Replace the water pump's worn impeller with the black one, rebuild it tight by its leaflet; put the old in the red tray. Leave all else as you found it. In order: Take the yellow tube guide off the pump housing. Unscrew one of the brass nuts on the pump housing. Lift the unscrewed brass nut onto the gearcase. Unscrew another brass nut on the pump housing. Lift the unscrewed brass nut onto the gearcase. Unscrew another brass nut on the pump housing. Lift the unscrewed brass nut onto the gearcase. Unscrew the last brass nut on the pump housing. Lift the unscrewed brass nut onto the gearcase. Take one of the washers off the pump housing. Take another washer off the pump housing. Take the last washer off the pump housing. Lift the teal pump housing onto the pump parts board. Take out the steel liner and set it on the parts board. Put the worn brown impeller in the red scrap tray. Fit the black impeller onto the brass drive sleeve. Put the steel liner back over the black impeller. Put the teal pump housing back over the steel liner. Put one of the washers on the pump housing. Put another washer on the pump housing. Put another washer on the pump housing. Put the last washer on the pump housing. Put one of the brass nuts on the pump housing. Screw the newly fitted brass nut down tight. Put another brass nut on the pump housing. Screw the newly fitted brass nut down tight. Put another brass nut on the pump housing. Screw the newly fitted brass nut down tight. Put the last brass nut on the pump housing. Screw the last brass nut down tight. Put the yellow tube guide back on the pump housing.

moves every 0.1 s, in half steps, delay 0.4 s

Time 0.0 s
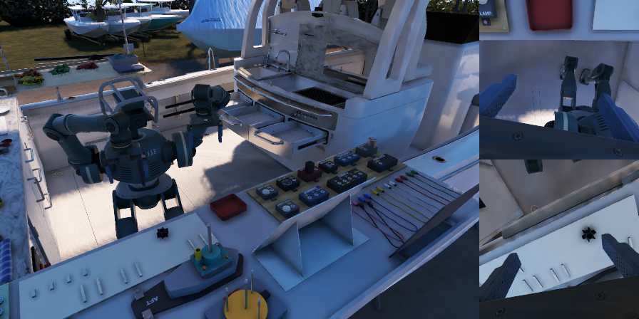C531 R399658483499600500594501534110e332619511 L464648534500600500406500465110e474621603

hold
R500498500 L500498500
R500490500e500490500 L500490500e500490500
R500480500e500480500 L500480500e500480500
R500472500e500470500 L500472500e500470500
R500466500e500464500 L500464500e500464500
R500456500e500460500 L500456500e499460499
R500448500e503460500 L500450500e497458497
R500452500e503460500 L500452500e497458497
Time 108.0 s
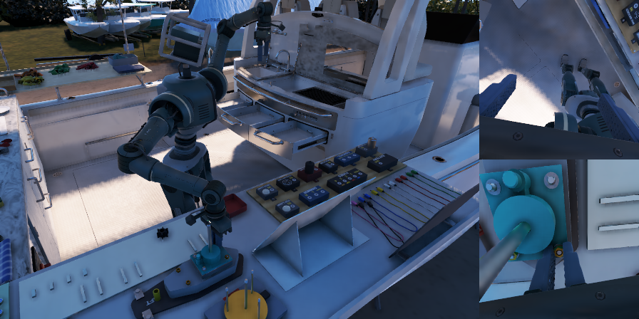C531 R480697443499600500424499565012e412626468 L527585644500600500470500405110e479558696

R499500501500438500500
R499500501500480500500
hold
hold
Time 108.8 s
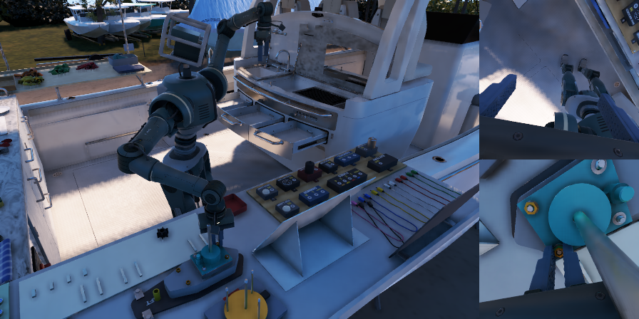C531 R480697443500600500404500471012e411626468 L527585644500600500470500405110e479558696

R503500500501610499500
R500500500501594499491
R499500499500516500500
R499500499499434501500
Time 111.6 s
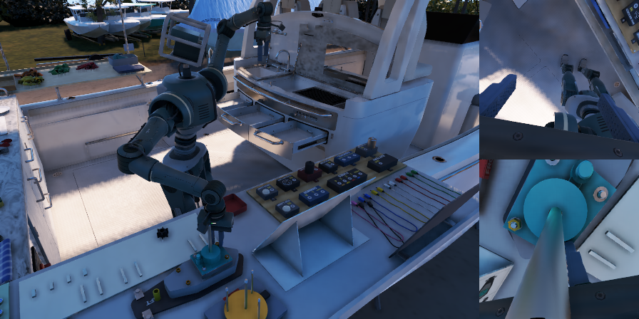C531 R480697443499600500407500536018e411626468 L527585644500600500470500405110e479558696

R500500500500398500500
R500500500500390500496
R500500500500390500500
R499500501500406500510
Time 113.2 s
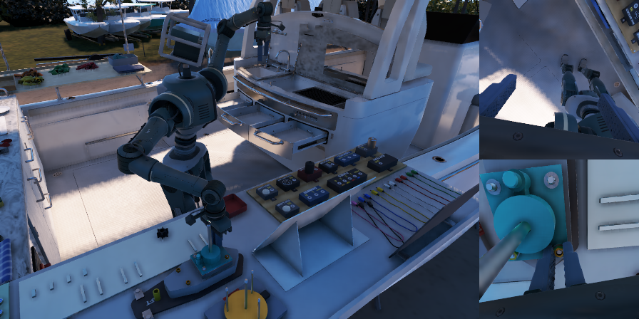C531 R480697443500600500424500566012e411627468 L527585644500600500470500405110e479558696

R499500501500484500506
R500500500500566500500
R500500500500602500500
R500500500500610500500
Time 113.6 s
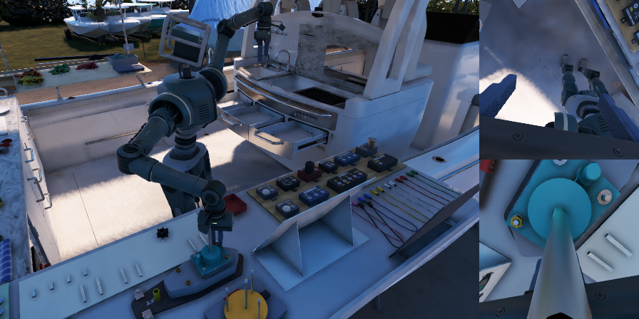C531 R480697443500600500400500490012e411627468 L527585644500600500470500405110e479558696

R500498500500610500500
R500500500500594500491
R500500500500516500500
R500500500500434500500
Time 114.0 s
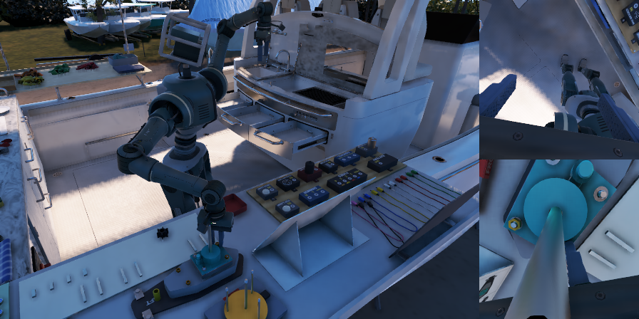C531 R480697443500600500407500536018e411627468 L527585644500600500470500405110e479558696

R500500500500398500500
R500500500500392500496
R500500500500390500500
R500500500499406501510
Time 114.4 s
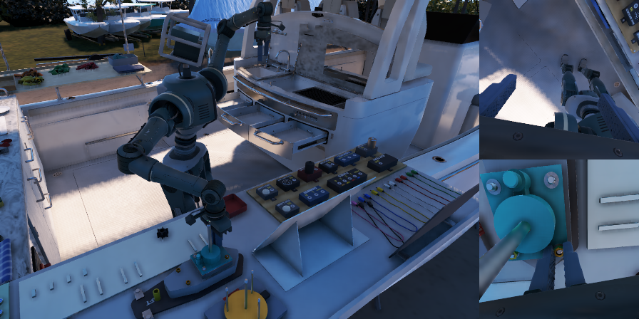C531 R480697443500600500424500565012e411627468 L527585644500600500470500405110e479558696

R499500501499482501506
R497500500500566500500
R499500499501604499500
R501500499500610500500e500492497
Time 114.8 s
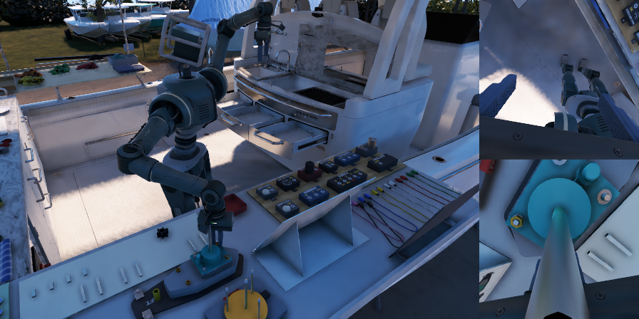C531 R480697443500600500400500490012e411627468 L527585644500600500470500405110e479558696

R500500500500608500500
R501498499500594500491
R499502501500516500500
R501500501500434500500
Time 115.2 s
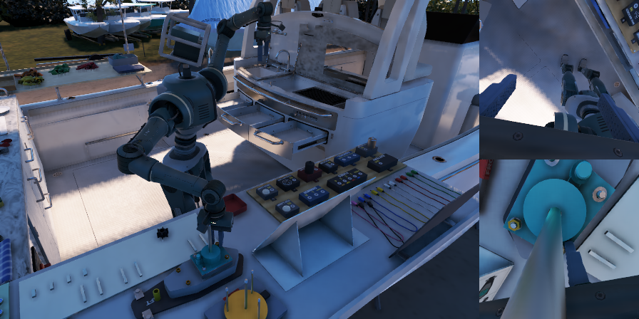C531 R480697443499600500407499536018e411626468 L527585644500600500470500405110e479558696

R501500501500398500500
R501500501500390500496
R499502501500390500500
R499502501501398501500
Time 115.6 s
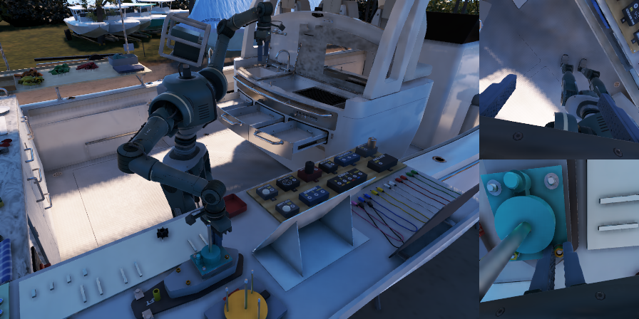C531 R480697442500600500424500565012e411626468 L527585644500600500470500405110e479558696

R499502501501436501500
hold
hold
hold
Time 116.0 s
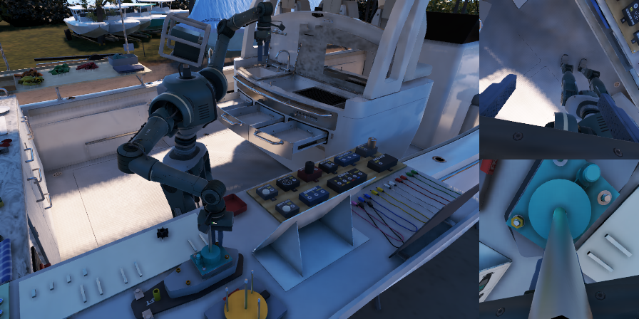C531 R480697442500600500401500489012e411626468 L527585644500600500470500405110e479558696

R497502503500546500510
R497502503500594500506
R499502501501610501500
R501498499500610500500
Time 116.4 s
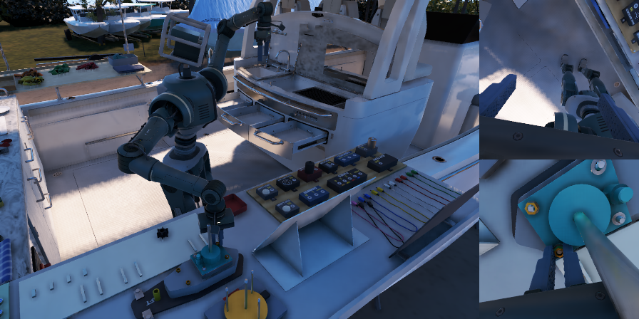C531 R480697442500600500404500471012e412626468 L527585644500600500470500405110e479558696

R500500500500610500500
R499500499500594500491
R500498500500516500500
R500498500500434500500
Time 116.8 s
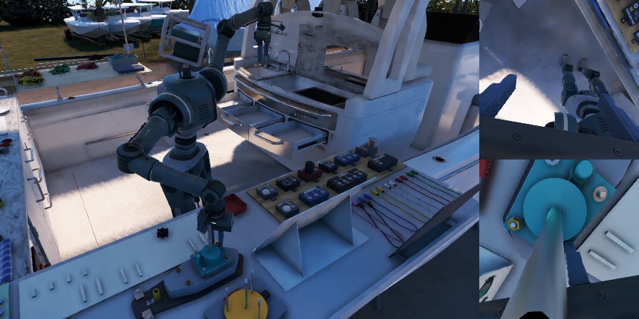C531 R480697443499600500407499536018e411626468 L527585644500600500470500405110e479558696

R500498500500398500500
R500498500500392500496
R500498500500390500500
R499498501500406500510
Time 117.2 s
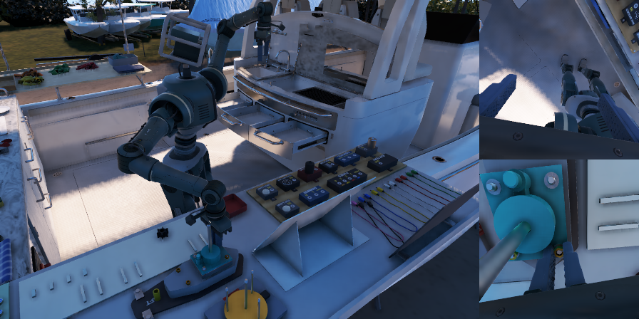C531 R480697443499600500424499565013e411626468 L527585644500600500470500405110e479558696

R499498501500484500506
R499500501500566500500
R500502500500602500500
R500500500500610500500
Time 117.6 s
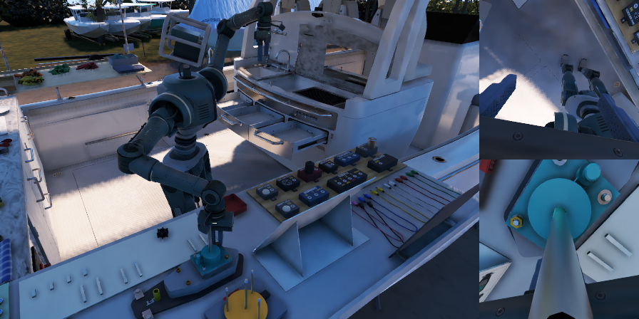C531 R480697443500600500401500490012e411626468 L527585644500600500470500405110e479558696

R500500500500610500500
R500500500500594500491
R500500500500516500500
R500500500500434500500
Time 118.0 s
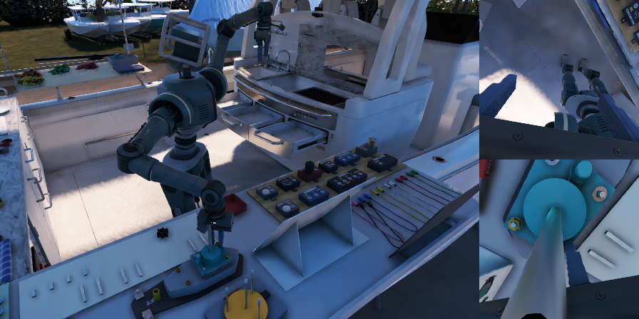C531 R480697443499600500407500536018e411626468 L527585644500600500470500405110e479558696

R500500500500398500500
R500500500500390500496
R500500500500390500500
R499500501500406500510
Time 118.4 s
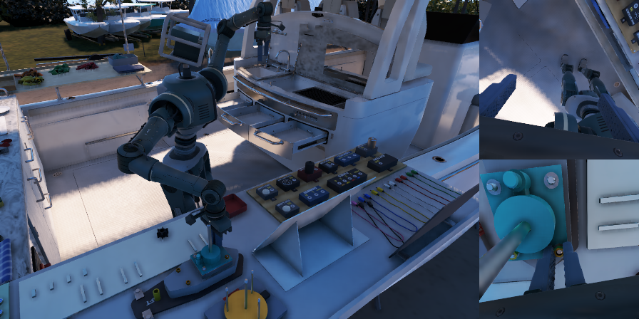C531 R480697443499600500424500566012e411626468 L527585644500600500470500405110e479558696

R499500501500484500506
R500500500500566500500
R500500500500602500500
R500500500500610500500
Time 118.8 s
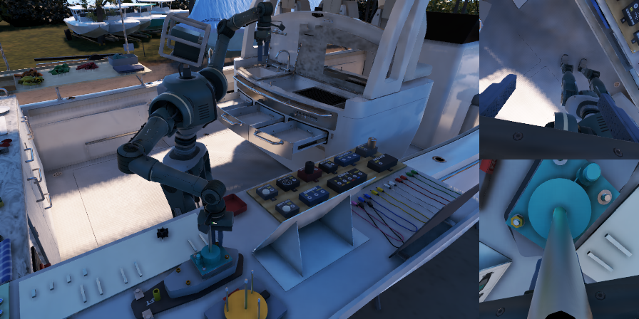C531 R480697443500600500400500490013e411626468 L527585644500600500470500405110e479558696

R500500500500610500500
R500500500500594500491
R500500500500516500500
R500500500500434500500
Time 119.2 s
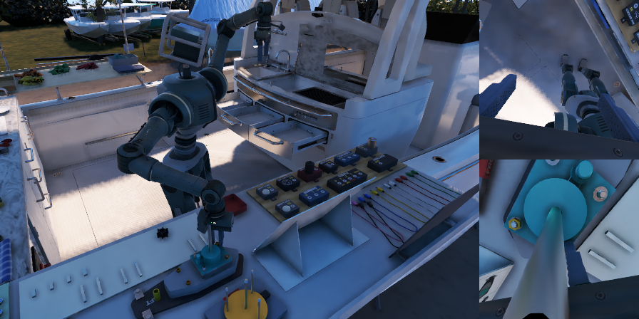C531 R480697443500600500407500536018e411626468 L527585644500600500470500405110e479558696

R500500500500398500500
R500500500500390500496
R500500500501390501500
R499500501501406501510
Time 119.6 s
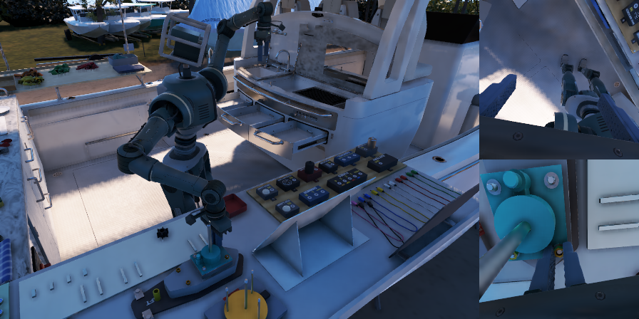C531 R480697443499600500424500565013e411626468 L527585644500600500470500405110e479558696

R499500501500484500506
R499500501500566500500
R500498500500602500500
R500500500500610500500
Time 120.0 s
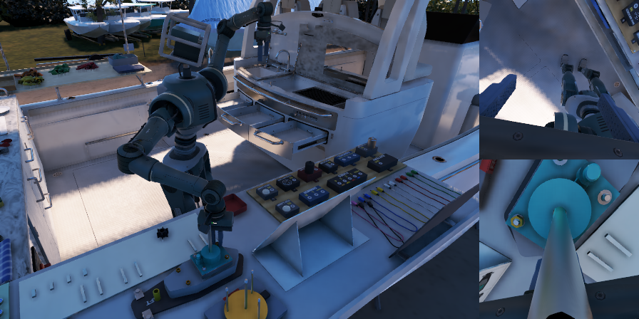C531 R480697443499600500401499490012e411627468 L527585644500600500470500405110e479558696

R500500500500610500500
R500500500500594500491
R500500500500516500500
R500500500500434500500
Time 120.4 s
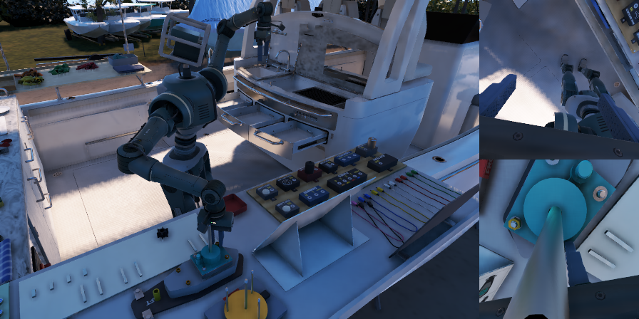C531 R480697443500600500407500536018e411626468 L527585644500600500470500405110e479558696

R500500500500398500500
R500500500500390500496
R500500500500390500500
R500500500499406501510
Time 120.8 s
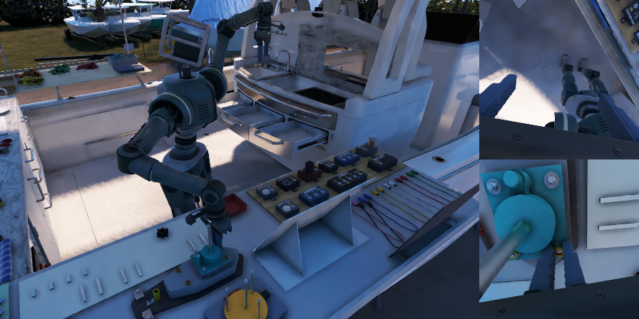C531 R480697443500600500424500565013e411626468 L527585644500600500470500405110e479558696

R497500500499484501506
R497500500500566500500
R500500500501602499500
R503500500500610500500
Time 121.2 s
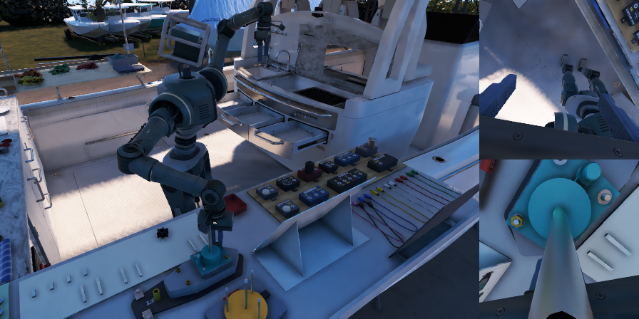C531 R480697443500600500401500490012e411627468 L527585644500600500470500405110e479558696

R500500500500610500500
R500500500500594500491
R500500500500516500500
R500500500500434500500
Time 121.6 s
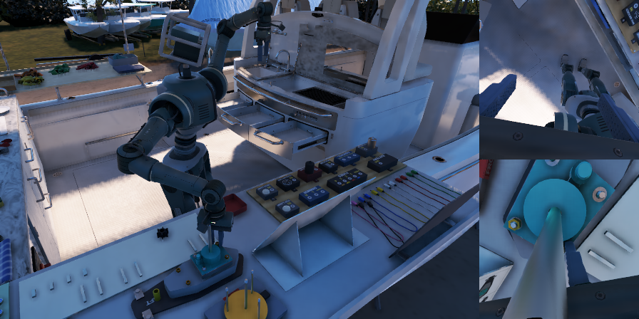C531 R480697443499600500407499536018e411627468 L527585644500600500470500405110e479558696

R500500500500398500500
R500500500500392500496
R500500500500390500500
R499500501500406500510
